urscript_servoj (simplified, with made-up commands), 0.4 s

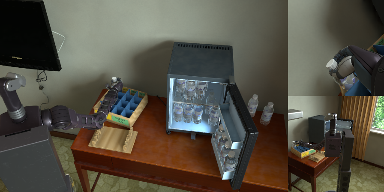R joints 25 30 18 51 24 -1 80, 611 -545 167, 99 10 -11, 10 -99 0, 24, tips 12 19 104, 19 57 105, 5 54 105, -9 36 47, -18 35 43. Torso joints 698. Base. Camera -993 -270 1425, 72 -22 -66, -32 -95 -3
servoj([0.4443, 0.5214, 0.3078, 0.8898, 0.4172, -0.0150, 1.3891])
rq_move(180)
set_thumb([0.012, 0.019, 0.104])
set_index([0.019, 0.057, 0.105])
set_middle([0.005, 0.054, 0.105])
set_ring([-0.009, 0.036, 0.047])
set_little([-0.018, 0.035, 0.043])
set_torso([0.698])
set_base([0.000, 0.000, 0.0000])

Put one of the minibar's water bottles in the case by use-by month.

servoj([0.4429, 0.5232, 0.3024, 0.8825, 0.4207, -0.0084, 1.3906])
rq_move(226)
set_thumb([0.013, 0.028, 0.103])
set_index([0.019, 0.052, 0.104])
set_middle([0.005, 0.051, 0.104])
set_little([-0.018, 0.034, 0.043])
set_base([0.000, 0.000, -0.0001])
